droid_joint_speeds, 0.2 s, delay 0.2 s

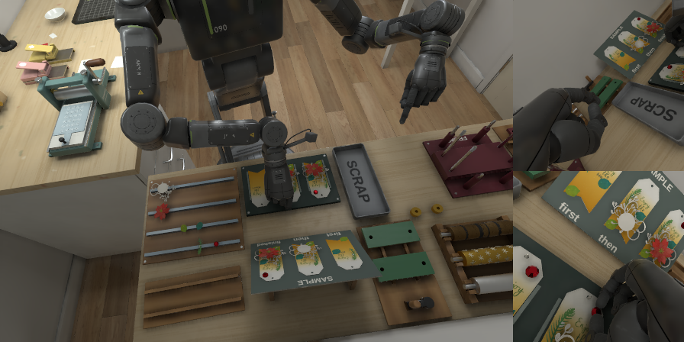R joints 68 14 -99 92 30 -81 99, 470 5 5, 0 0 -100, 99 -16 -1, 2, tips 17 33 107, 18 57 108, 6 44 66, -10 42 58, -22 41 53. L joints 1 38 31 114 74 -85 -32, 392 384 162, 23 -16 -96, -80 54 -28, 0, tips 33 -78 94, 29 -110 122, 6 -40 64, -10 -38 59, -22 -38 55. Torso joints 374. Base. Camera 786 -104 747, -50 6 -86, 28 96 -9

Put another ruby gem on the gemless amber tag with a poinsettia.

[-0.04, -0.02, -0.01, -0.05, -0.04, 0.03, 0.01, 1.00, 0.000, 0.007, -0.004, 0.000, -0.009, -0.001, 0.000, 0.000, -0.011, 0.001, 0.004, -0.009, 0.000, 0.000, 0.000, 0.00, 0.00, 0.00, -0.01, 0.00, 0.00, 0.00, 1.00, 0.000, 0.000, 0.000, 0.000, 0.000, 0.000, 0.000, 0.000, 0.000, 0.000, 0.000, 0.000, 0.000, 0.000, 0.000, 0.000, 0.000, 0.000, 0.00]
